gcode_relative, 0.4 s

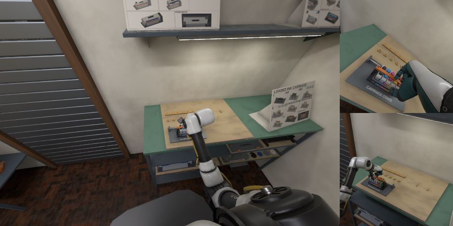R 469 -286 110, 1 0 -100, 99 -17 1, 14, tips 15 26 124, 15 66 125, 7 43 74, -10 40 66, -21 39 59. Base. Camera 74 -28 666, 69 -22 -69, -31 -95 0

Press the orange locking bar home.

G91 G1 X-0.9 Y0.3 Z-8.8 A0.0 B0.0 C0.0 S14.0
